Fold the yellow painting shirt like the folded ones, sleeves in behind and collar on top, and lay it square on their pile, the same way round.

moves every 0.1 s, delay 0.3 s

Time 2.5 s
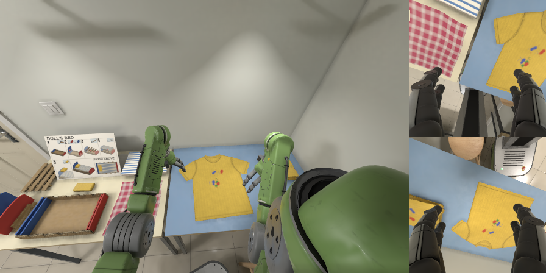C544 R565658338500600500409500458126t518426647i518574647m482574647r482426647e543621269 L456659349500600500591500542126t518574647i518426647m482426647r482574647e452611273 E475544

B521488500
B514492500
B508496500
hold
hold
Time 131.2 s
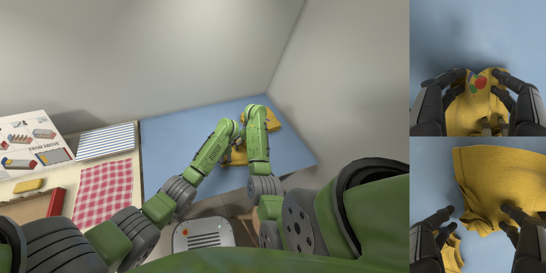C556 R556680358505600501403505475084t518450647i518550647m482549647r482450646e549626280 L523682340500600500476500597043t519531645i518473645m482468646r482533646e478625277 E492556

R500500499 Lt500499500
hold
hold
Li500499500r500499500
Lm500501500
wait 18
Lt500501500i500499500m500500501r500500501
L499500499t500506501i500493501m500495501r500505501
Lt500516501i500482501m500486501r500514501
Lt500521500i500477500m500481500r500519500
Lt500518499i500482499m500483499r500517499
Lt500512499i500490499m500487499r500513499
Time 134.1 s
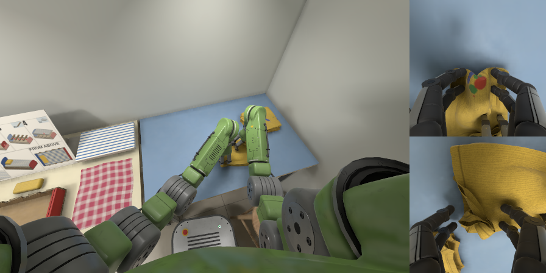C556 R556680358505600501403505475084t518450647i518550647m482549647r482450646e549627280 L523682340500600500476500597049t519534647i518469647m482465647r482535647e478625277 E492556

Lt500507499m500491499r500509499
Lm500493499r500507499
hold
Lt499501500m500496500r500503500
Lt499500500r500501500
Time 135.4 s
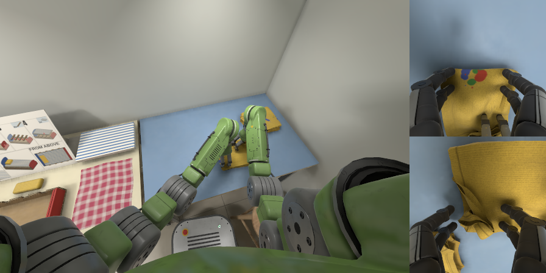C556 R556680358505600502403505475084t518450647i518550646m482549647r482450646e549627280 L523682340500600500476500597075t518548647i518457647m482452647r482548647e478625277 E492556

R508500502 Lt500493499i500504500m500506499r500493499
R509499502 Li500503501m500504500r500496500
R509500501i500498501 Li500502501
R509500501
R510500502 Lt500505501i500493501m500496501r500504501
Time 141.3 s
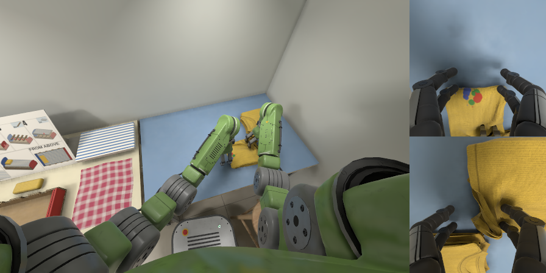C556 R575681363505600501403505475084t518450647i518550647m482550646r482450646e555625286 L524676340500600500476500597079t518550647i518454647m482454647r482547647e479624277 E492556

Ri500500499 L522495503t500497500i500499500m500499500r500500499
L522498504i500499500m500499500r500501500
L521501503
Ri500500501 L520504503
Ri500500501 L519507503
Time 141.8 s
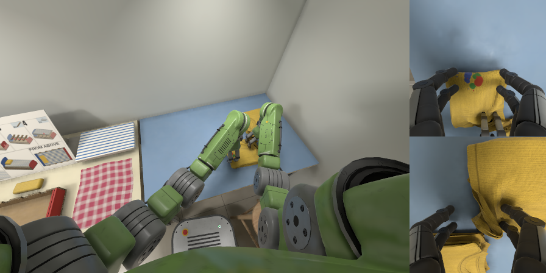C556 R575681363505600502403505475084t518450647i518550646m482550647r482450646e555625286 L534674342500600500476500597077t518547647i518454647m482454647r482546647e486618282 E492556

L513509501
L506511500t500501500i500498500m500498500r500501500
L501513500
L499513499
L499510499r500501500
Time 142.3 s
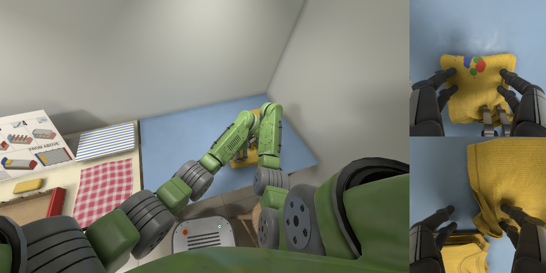C556 R575681362505600502403505475084t518450647i518550647m482550647r482450646e555625286 L542678344500600499476500597078t518547647i518453647m482453647r482547647e491613285 E492556

L499507499
L499504499
Rm500500499
Lt500501500
hold
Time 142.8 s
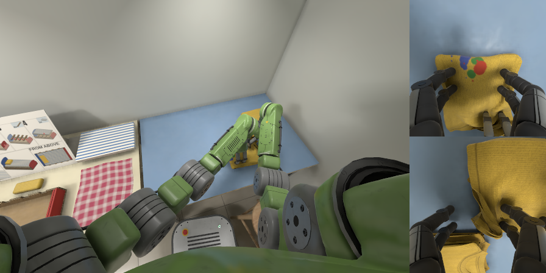C556 R575681363505600502403505475084t518450647i518550647m482550647r482450646e555625287 L543682344501600500476500597081t518548647i518451647m482452647r482548647e492614286 E492556

Lr500501500
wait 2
R501499499m500500501 Lt500502500i500499500m500498500r500503500
R502499500
R504499501m500500501 Lt500502499i500498500m500498500
R507499501 Lr500503499
R508499501 L498503498
R508499501i500498500 Lt500501500
R509499501i500496500
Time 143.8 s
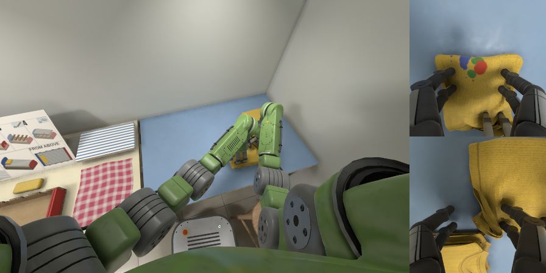C556 R576681363505600502403505475085t518450647i518551647m482551647r482450646e556624287 L543682344501600500476500597083t518550646i518451647m482450646r482550647e492614286 E492556

R509499501 Lt500503501i500497500m500497501r500503501
R509500501i500493500 Lm500496501
R509500501i500492500m500498500 Li500496500
R509500501i500490500 Lm500497500r500501500
R509500501i500487501
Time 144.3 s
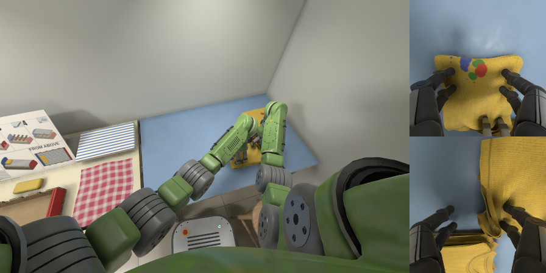C556 R581681364505600501403505475090t518450647i518556646m482551647r482450646e558624289 L543682344501600500476500597086t518552646i518450647m482449647r482552646e492614286 E492556

R508500501i500485501
R506500500i500484501 Lr500501500
Ri500482501m500498499 Lt500499500r500501500
Ri500481501 Lr500501500
Ri500480501 Lm500499500r500500499
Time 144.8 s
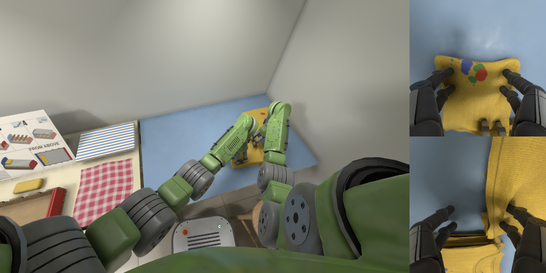C556 R585681365504600501403504476091t518450647i518557646m482551647r482450646e559623290 L543682344501600500476500597088t518553647i518449647m482448647r482552647e492614286 E492556

Ri500480500 Lr500500499
Ri500480500 Lr500501500
Ri500480500m500499501 Lr500501501
hold
Ri500481500 Li500499500m500500499
Lt501499500
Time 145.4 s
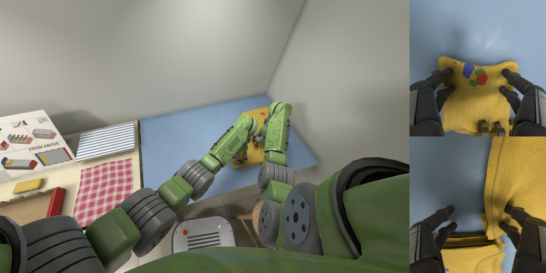C556 R585681364504600501403504476085t518450647i518551647m482549646r482450646e559623290 L543682344501600500476500597088t518552647i518447647m482448647r482551647e492614286 E492556

Ri500482499m500500501
Ri500482499 Li500499500
Rm500501500 Li500500501m500500501r500502500
Li500501500
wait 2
Li500499500
hold
Lr500503499
hold
Rm500501499
Ri500484500
hold
Rm500501500 Li500498500
Ri500485500 Lt500500499
hold
Lt500501500
Rt500499500i500486500m500502501r500499500 Lm500499500r500502500
R501499500i500487500m500503501r500498500 L497502498t500502501i500497500m500498501r500503501
R500497500 L497500498m500497500
R499494499i500487500 L497496498t500502500i500496499
R497491498i500488500 L497492498r500502500
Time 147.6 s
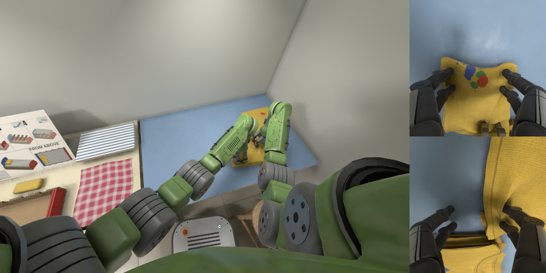C556 R585681365504600501403504476084t518449647i518550647m482551647r482450647e559623290 L543682344501600500476500597088t518552646i518448647m482448647r482553646e492614286 E492556

R495488498 L497486498
R493485497i500497500m500499500 L498481498t500499500i500501500r500500499
R493483496i500501500 L495479498i500502501m500501500r500499500
R492483495500500501500i500507500 L490478496r500498500
R491482495i500510500 L484476496
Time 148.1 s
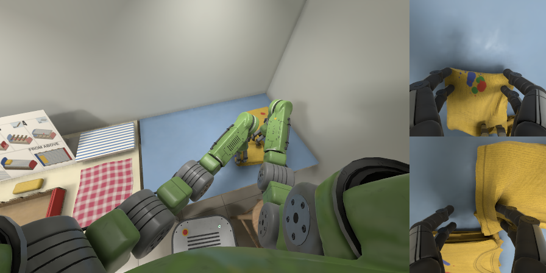C556 R583677364505600502403505475075t518449647i518539647m482553647r482449647e558622289 L542677344500600500475500597093t518554646i518445646m482446647r482555647e491614285 E492556

R491483494499500502500i500510500 L479477495i500501500
R490485493499500502500 L475479494
R490486493499500502500 L473482493
R489488493 L472484493
R488489492 L471485494
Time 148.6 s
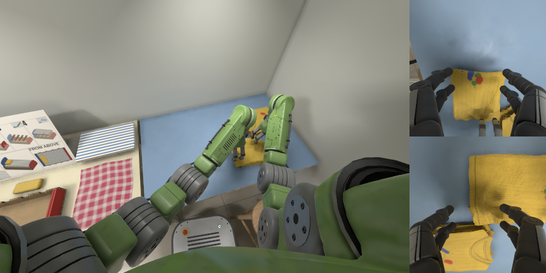C556 R579668361503600501403503475085t518449647i518550647m482552647r482449647e557620287 L534665342501600500476500597090t518553646i518447647m482447647r482553647e486616282 E492556

R487491491500500501500 L468486494
R487491491 L465487493
R486492490 L462488493
R485493490499500501500 L460489493
R485494489 L459491493
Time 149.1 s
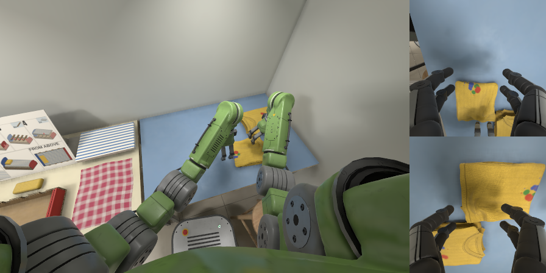C556 R574663358501600501403501475086t518449647i518551647m482552647r482449647e555619284 L518658339501600500475500597090t518553646i518447647m482447647r482553647e477618277 E492556

R485495489 L458493494
R486496490 L461494494
R489497492 L465496495
R491498493 L473497496
R494498495 L482499497
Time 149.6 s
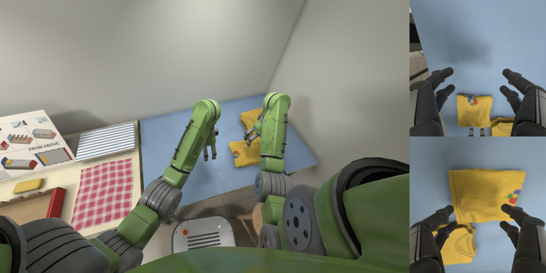C556 R566660353500600500403500475086t518449647i518551647m482552647r482449647e553618279 L498653336501600500476500597090t518553646i518447647m482447647r482553647e466617271 E492556

R496499497 L491499498
hold
hold
hold
hold
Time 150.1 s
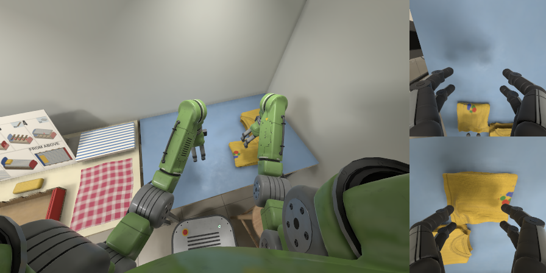C556 R564660351500600500403500475086t518449647i518551647m482552647r482449647e552619278 L490653335500600500476500597090t518553646i518447647m482447647r482553647e462616268 E492556

L495498499
L489497499501500500500
Re500501501 L481495500502500501500e493495494
L474494501503500501500
L468492502503500501500
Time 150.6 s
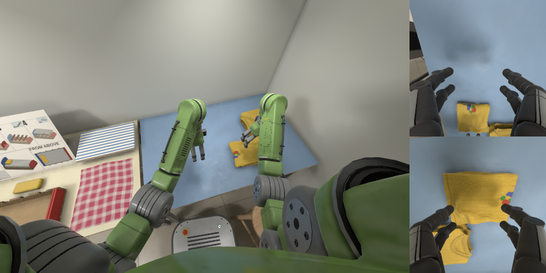C556 R564660351500600500403500475086t518449647i518551647m482552647r482449647e552619278 L488652335500600500476500597090t518553646i518447647m482447647r482553647e462616267 E492556

L465492503503500501500
L465491503503500501500
L464491502504500501500
L464491502504500501500
L464491503503500501500
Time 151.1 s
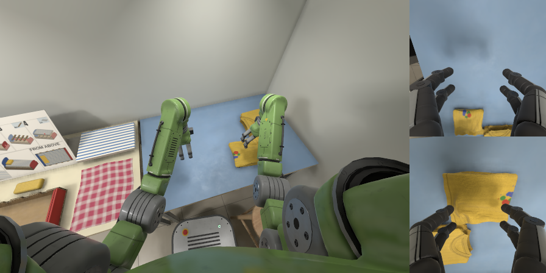C556 R564661351500600500403500475086t518449647i518551647m482552647r482449647e552620278 L473649337499600505476494597090t518553646i518447647m482447647r482553647e456615264 E492556

L465491503503499501500
R500500499 L465491502503499502500
L465491502504500502500
L465491503504500501500
L465491503504500501500
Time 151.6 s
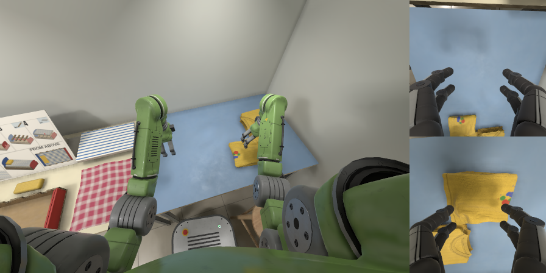C556 R564661351500600500403500475086t518449647i518551647m482552647r482449647e552620278 L454645339498599512475488596090t518553646i518447647m482447647r482553647e451615261 E492556

L465491502503500502500
L467491502503500502500
L471492502503500501500
L478494501
L486496500501500501500
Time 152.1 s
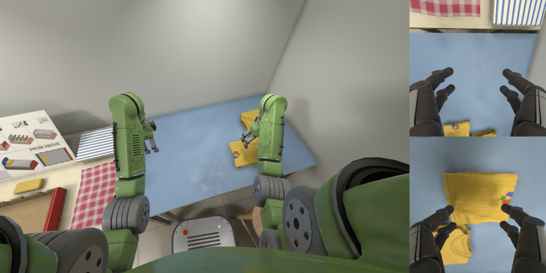C556 R564661351500600500403500475086t518449647i518551647m482552647r482449647e552620278 L436640341496598518476482595090t518553646i518447647m482447647r482553647e447614261 E492556

R500499499 L493498500
hold
hold
hold
hold
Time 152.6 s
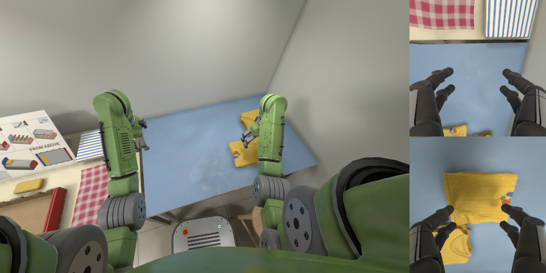C556 R564661351500600500403500475086t518449647i518551647m482552647r482449647e552620278 L429639341495598520476480595090t518553646i518447647m482447647r482553647e445613262 E492556

hold
L501500499
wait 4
R500499500 B499500500
R499499502 B498500500
R499499503 B496500500
R499499503 B495500500
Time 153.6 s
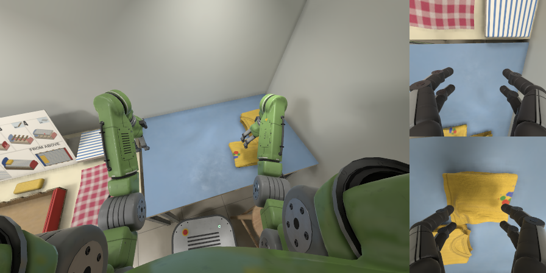C556 R564661351500600500403500475086t518449647i518551647m482552647r482449647e552620278 L430639341495598520476480595090t518553646i518447647m482447647r482553647e445613262 E492556

R499499504 B494500500
R499499506 B493500500
R499500508 B491500500
R499499509 B490500500
R499499509 B490500500
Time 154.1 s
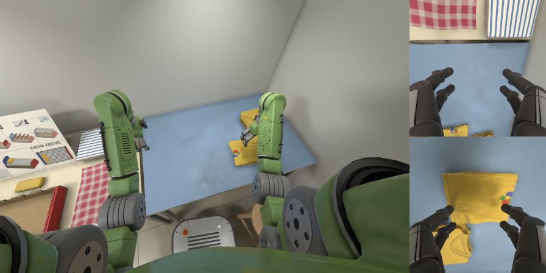C556 R563661354500600500403500475086t518449647i518551647m482552647r482449647e552619280 L430639341495598520476480595090t518553646i518447647m482447647r482553647e445613262 E492556

R498499510 B489500500
R498499511e500501507 Le500497498 B488500500
R498499512 B487500500
R498499513 L500499498 B486500500
R498499514 B485500500
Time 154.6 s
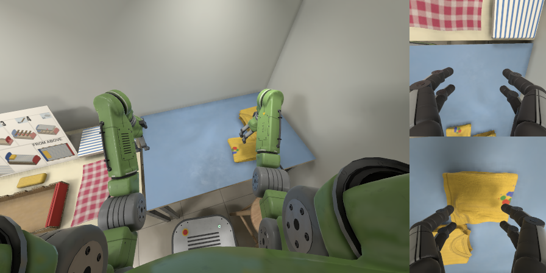C556 R563661359500600500403500475086t518449647i518551647m482552647r482449647e552619285 L430639341495598520476480595090t518553646i518447647m482447647r482553647e445613261 E492556

R498499514 B485500500
R497499514 B484500500
R497499515 B483500500
R497499516 B483500500
R498499516 B483500500
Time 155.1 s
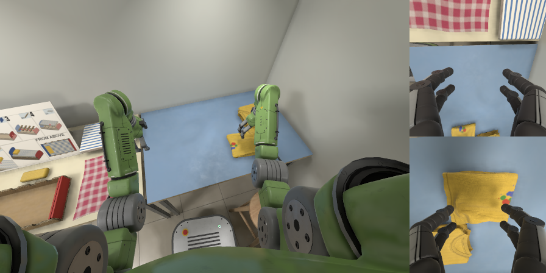C556 R561661367500600500403500475086t518449647i518551647m482552647r482449647e553617293 L430639341495598520476480595090t518553646i518447647m482447647r482553647e445613261 E492556

R498499517 B483500500
R497499517 B482500500
R497499516 B482500500
R497499516 B482500500
R498498516 B483500500
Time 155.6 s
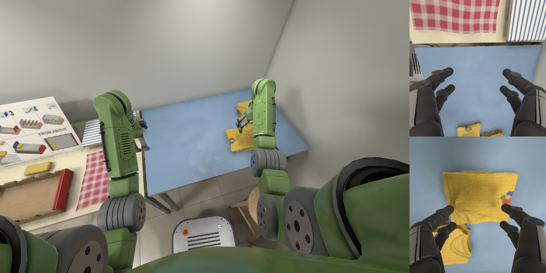C556 R560661376500600500403500475086t518449647i518551647m482552647r482449647e553614301 L430639341495598520476480595090t518553646i518447647m482447647r482553647e445613261 E492556

R498498517 B483500500
R497499516 B483500500
R497499516 B483500500
R497499515 B483500500
R498498515 B484500500
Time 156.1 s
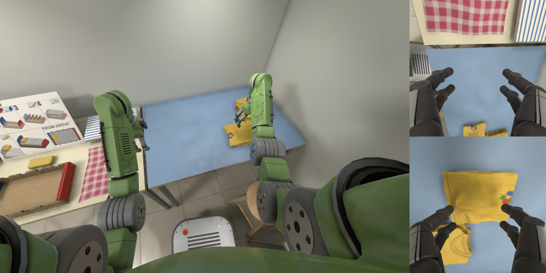C556 R559661386500600500403500475086t518449647i518551647m482552647r482449647e552610310 L430639341495598520476480595090t518553646i518447647m482447647r482553647e445613261 E492556

R498499513 B484500500
R498499513 B485500500
R498499513 B486500500
R498498512 B487500500
R498499511 B488500500
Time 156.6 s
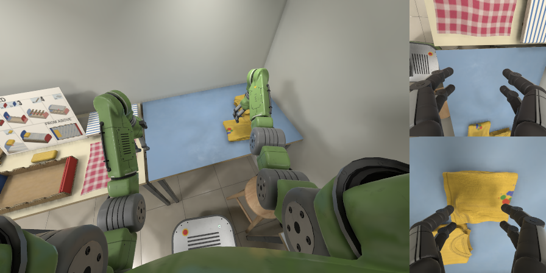C556 R558661394500600500403500475086t518449647i518551647m482552647r482449647e552605317 L430639341495598520476480595090t518553646i518447647m482447647r482553647e445613261 E492556

R498499510 B489500500
R498499509 B490500500
R499499508 B490500500
R499499507 B492500500
R499499505 B493500500
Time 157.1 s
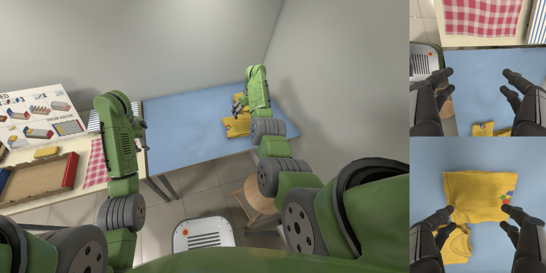C556 R557661400500600500403500475086t518449647i518551647m482552647r482449647e552599323 L430639341495598520476480595090t518553646i518447647m482447647r482553647e445613261 E492556

R499499504 B494500500
R499499504 B495500500
R499498502 B496500500
R499499500
hold
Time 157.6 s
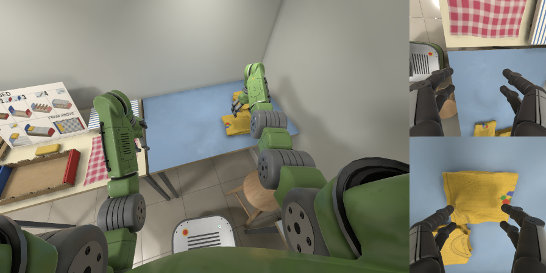C556 R556661404500600500403500475086t518449647i518551647m482552647r482449647e552595326 L430639341495598520476480595090t518553646i518447647m482447647r482553647e445613261 E492556

hold
R500500499
hold
hold
hold
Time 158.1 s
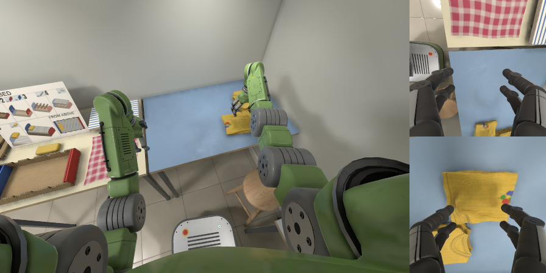C556 R556661404500600500403500475086t518449647i518551647m482552647r482449647e552594327 L430639341495598520476480595090t518553646i518447647m482447647r482553647e445613261 E492556

hold
L500502499
R500498498e500503501 L500506499e500506502
Re500507501 L500510499e500511502
Re500510502 L499513499e499514503
Re500509502 L500515499e499516502
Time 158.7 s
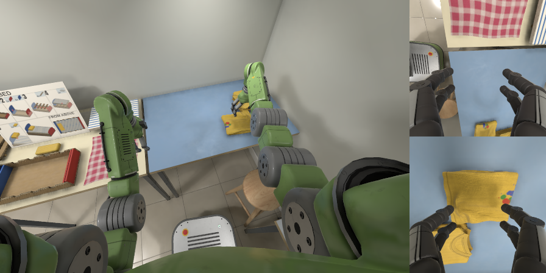C556 R556661404500600500403500475086t518449647i518551647m482552647r482449647e552594327 L430640341495598520476480595090t518553646i518447647m482447647r482553647e445613261 E492556

Re500508502 L500517499e499517501
Re500506502 L500518499e499517501
Re500505503 L500515499e499515501
Re500505503 L499512498e499512501
Re500504503 L499509498e499510501
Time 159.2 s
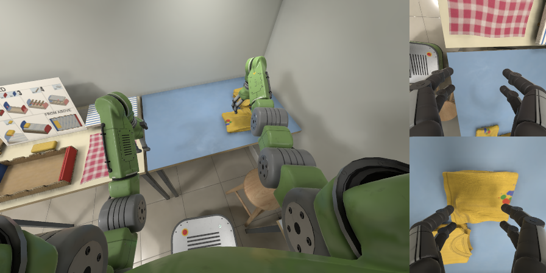C556 R556654404500600500403500475086t518449647i518551647m482552647r482449647e552593326 L430641341495598520476480595090t518553646i518447647m482447647r482553647e445615261 E492556

Re500503502 L500509499e499509502
Re500503502 L500507499e499507502
Re500502502 L500506499e499506502
Re500501502 L500505499e499505502
Re500501502 L500504499e499505502
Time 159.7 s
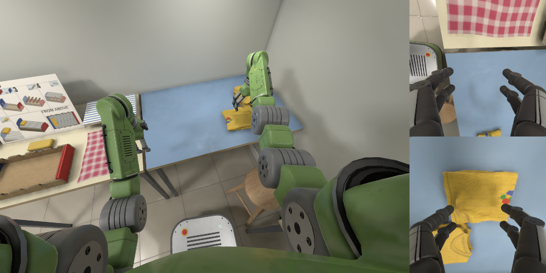C556 R556649404500600500403500475086t518449647i518551647m482552647r482449647e552592327 L430642341495598520476480595090t518553646i518447647m482447647r482553647e445615261 E492556

Re500501502 L500505498e499505501
Re500501502 Le499504501
Re500500502 L500503499e499503502
Re500500502 Le499503502
Re500500502 L500503499e499503502
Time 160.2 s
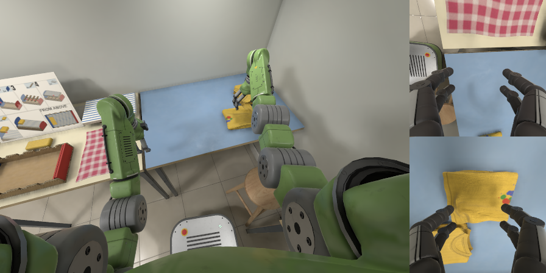C556 R556647404500600500403500475086t518449647i518551647m482552647r482449647e552591327 L430643341495598519476480595090t518553646i518447647m482447647r482553647e445616261 E492556

Re500500502 Le499503502
Re500500502 L499502499e499502502
Re500500502 L499501499e499501502
L500501499e500503502
L500503499e500505502
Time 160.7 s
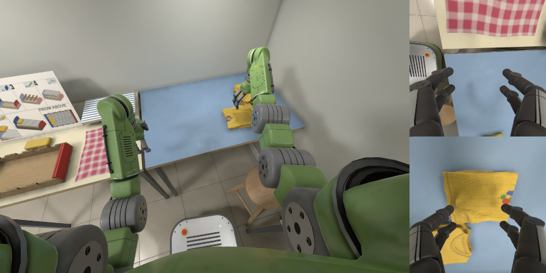C556 R556646404500600500403500475086t518449647i518551647m482552647r482449647e552590327 L430643341495598520476480595090t518553646i518447647m482447647r482553647e445616261 E492556

L500503499e500505502
L500503499
hold
hold
hold
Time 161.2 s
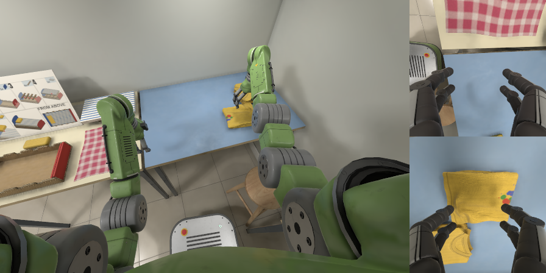C556 R556644404500600500403500475086t518449647i518551647m482552647r482449647e552590327 L430643341495598520476480595090t518553646i518447647m482447647r482553647e445616261 E492556

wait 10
R499501497t500501500i500499500m500498500r500501500
R497504496
R495508495
R494511495r500501500
R493514494
R494514494
